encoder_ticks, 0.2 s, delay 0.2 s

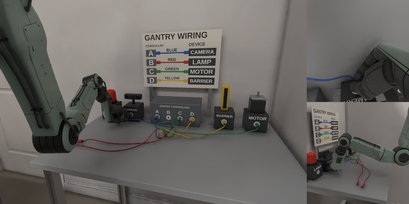R joints -17 7 104 -17 -85 -119, 621 41 46, 74 -54 -41, -14 46 -88, 0, tips 20 42 148, 21 70 151, 8 53 84, -13 49 75. Torso joints 666. Base. Camera -196 -396 398, 90 31 -29, 32 -95 -3
1855,2133,3232,1851,1083,699,0,20,42,148,21,70,151,8,53,84,-13,49,75,666,0,0,2048

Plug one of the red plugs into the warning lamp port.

1856,2131,3234,1855,1082,698,14,19,33,148,20,80,150,8,53,89,-13,48,80,666,0,0,2048
